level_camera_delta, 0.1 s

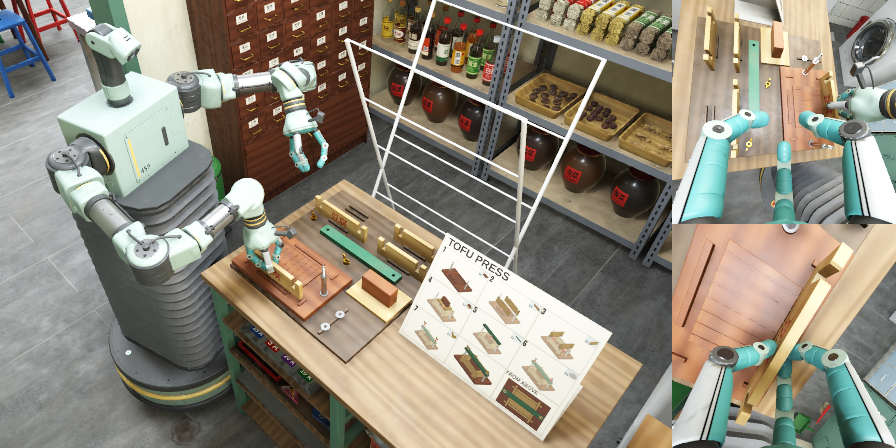R -173 1151 1030, 16 98 -12, -68 2 -74, 8, tips 0 -18 146, 8 5 143, -8 5 143. L -67 974 1244, 24 77 -59, -28 -52 -81, 40, tips 0 28 147, 24 -14 147, -24 -14 147. Base. Camera 1243, 0 69 72, 100 -1 0

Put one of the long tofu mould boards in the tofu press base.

R499503500500501499492t500515492i500491498m500490498 L500500500t500500500i500500500m500500500 B500500500
